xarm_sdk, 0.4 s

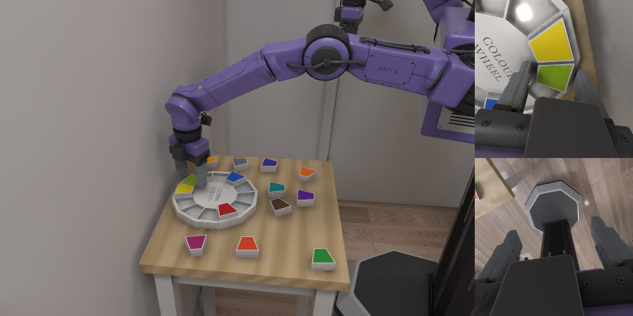R 355 -55 293, 0 0 -100, 0 -100 0, 94. L 646 378 40, 0 -1 -100, 97 -24 0, 58. Camera 204 1088 606, 34 -78 -52, -92 -40 -1
right.set_servo_cartesian([355.3, -55.0, 293.4, -180.0, 0.0, -0.1])
right.set_gripper_position(850)
left.set_servo_cartesian([645.6, 378.4, 40.0, -179.8, 0.5, 76.0])
left.set_gripper_position(522)

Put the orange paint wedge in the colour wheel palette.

right.set_servo_cartesian([355.1, -55.2, 293.2, -180.0, -0.1, -0.1])
left.set_servo_cartesian([614.5, 357.5, 70.6, -179.9, 0.4, 87.9])
